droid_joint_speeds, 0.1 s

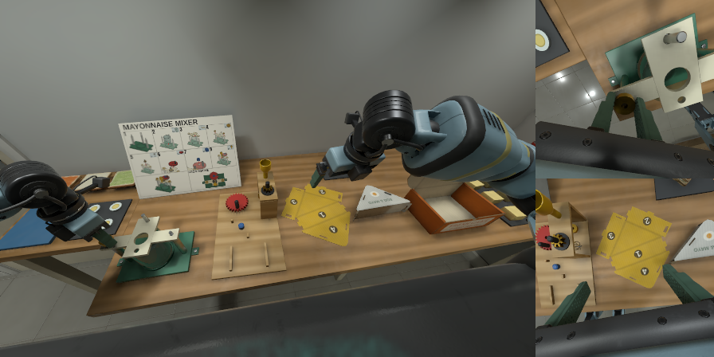R joints 88 56 -67 127 -104 96 61, 415 -236 249, 33 3 -94, 11 -99 1, 109. L joints 97 72 -95 114 -94 84 8, 386 378 139, 0 0 -100, -57 -82 0, 29. Torso joints 511. Base. Head -8 44. Camera 103 -12 580, 71 -10 -70, -14 -99 0

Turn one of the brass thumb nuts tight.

[0.00, 0.00, 0.00, 0.00, 0.00, 0.00, 0.00, 0.01, -0.08, 0.02, 0.10, -0.04, 0.06, -0.01, -1.98, 0.79, 0.000, 0.000, 0.000, 0.00, 0.00, 0.00]
